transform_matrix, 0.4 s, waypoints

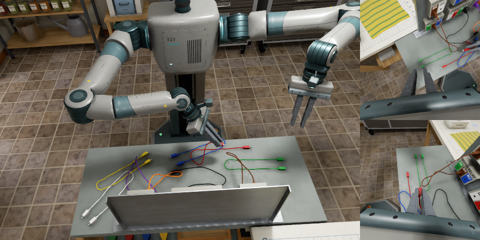R 508 110 107, 19 55 -81, 94 -33 0, 11. L 527 389 226, 29 -10 -95, -34 -94 0, 22. Base. Camera 1130 -25 1002, -64 -1 -77, 4 100 -5
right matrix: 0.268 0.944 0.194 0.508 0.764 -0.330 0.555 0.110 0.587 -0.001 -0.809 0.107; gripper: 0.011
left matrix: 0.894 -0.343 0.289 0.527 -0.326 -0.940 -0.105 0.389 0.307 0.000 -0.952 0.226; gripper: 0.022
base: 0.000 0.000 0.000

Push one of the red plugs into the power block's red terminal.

right matrix: 0.581 0.684 0.441 0.578 0.548 -0.729 0.410 0.066 0.602 0.003 -0.798 0.126; gripper: 0.000
left matrix: 0.894 -0.343 0.289 0.527 -0.326 -0.939 -0.105 0.389 0.307 -0.001 -0.952 0.226
